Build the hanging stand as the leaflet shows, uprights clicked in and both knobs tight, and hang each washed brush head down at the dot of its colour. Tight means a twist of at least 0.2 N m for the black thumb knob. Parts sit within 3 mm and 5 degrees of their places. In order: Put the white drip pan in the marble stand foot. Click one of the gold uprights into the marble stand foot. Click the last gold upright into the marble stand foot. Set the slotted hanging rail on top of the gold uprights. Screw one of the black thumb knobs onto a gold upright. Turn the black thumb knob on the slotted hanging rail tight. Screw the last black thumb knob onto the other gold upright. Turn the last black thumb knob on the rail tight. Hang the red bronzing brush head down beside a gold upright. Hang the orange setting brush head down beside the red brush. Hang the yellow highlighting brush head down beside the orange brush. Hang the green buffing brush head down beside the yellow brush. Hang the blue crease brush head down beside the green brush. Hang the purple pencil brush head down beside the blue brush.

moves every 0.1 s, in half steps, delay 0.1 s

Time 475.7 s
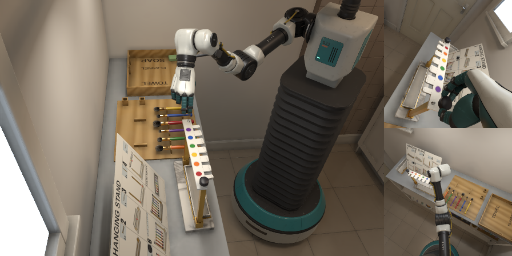C543 R508684468500600499494499400020t515529624i524565625m505564625r490543556l478542551e562678531

R510514494
R513522493501500498500
R511524492
R507520495
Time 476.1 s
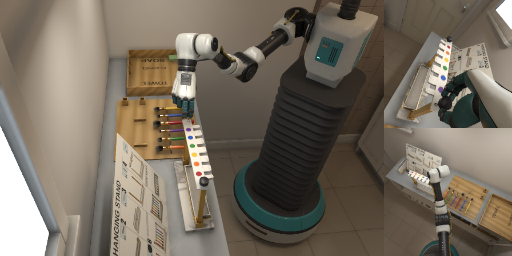C543 R510689467501600499494499400020t515529624i524565626m505564625r490543556l478542551e564681531

R505512498
hold
hold
hold
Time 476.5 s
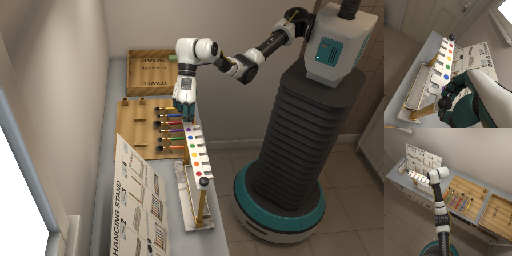C543 R510691466501600499494499400020t515529624i524565626m505564625r490543556l478542551e564683531

hold
hold
hold
R504496502
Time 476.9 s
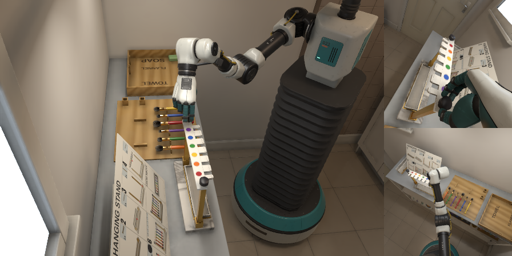C543 R510691466501600499494499400020t515529624i524565626m505564625r490543556l478542551e564683531

hold
hold
hold
R504498500499500497500
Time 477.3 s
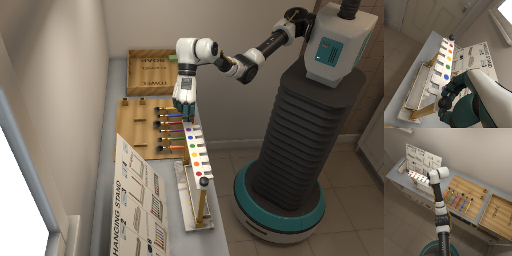C543 R510691467501600499494499400020t515529624i524565626m505564625r490543556l478542551e564683531

hold
R502500501499500497500
R502502501500500496500
R502504501499500497500
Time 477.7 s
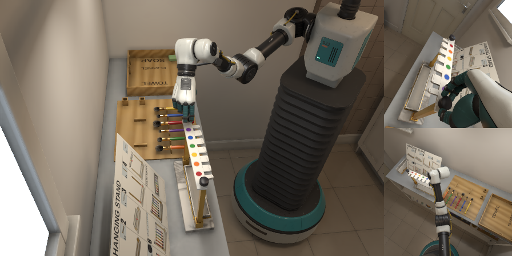C543 R510692466504600499494499400020t515529624i524565626m505564625r490543556l478542551e563682531

R503506499
R504506502
R504502500
R504502500
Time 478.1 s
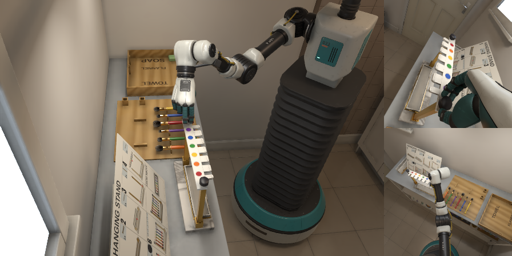C543 R510693466504600498494499400020t515529624i524564625m505564625r490543556l478542551e563683532

hold
hold
R503502499504548497500t501513497i498493498m501494498
R504502500504596497500
